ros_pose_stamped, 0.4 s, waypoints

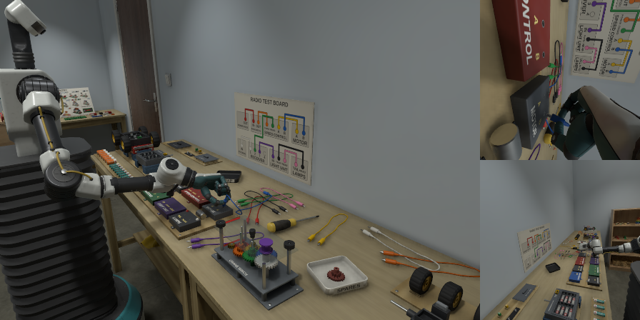R 473 -601 60, 27 -76 -59, 96 29 6, 1, tips 18 35 106, 19 56 108, 6 46 62, -11 43 56, -23 42 50. Base. Camera -45 -1450 533, 53 79 -31, 82 -57 -3
pose: {position: {x: 0.4728, y: -0.6009, z: 0.0600}, orientation: {x: 0.544, y: 0.706, z: -0.247, w: 0.380}}
gripper: {position: 0.0005}
thumb: {thumb_x: 0.0179, thumb_y: 0.0353, thumb_z: 0.1061}
index: {index_x: 0.0186, index_y: 0.0560, index_z: 0.1079}
middle: {middle_x: 0.0065, middle_y: 0.0457, middle_z: 0.0623}
ring: {ring_x: -0.0107, ring_y: 0.0431, ring_z: 0.0555}
little: {little_x: -0.0226, little_y: 0.0423, little_z: 0.0503}
base: {forward: 0.0000, left: 0.0000, turn_left: 0.000}

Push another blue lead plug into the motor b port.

pose: {position: {x: 0.4723, y: -0.6005, z: 0.0545}, orientation: {x: 0.541, y: 0.702, z: -0.250, w: 0.389}}
gripper: {position: 0.0004}
thumb: {thumb_x: 0.0186, thumb_y: 0.0459, thumb_z: 0.1008}
index: {index_x: 0.0216, index_y: 0.0450, index_z: 0.0999}
middle: {middle_x: 0.0065, middle_y: 0.0447, middle_z: 0.0623}
ring: {ring_x: -0.0108, ring_y: 0.0430, ring_z: 0.0555}
little: {little_x: -0.0223, little_y: 0.0425, little_z: 0.0500}
base: {forward: 0.0000, left: -0.0001, turn_left: 0.000}
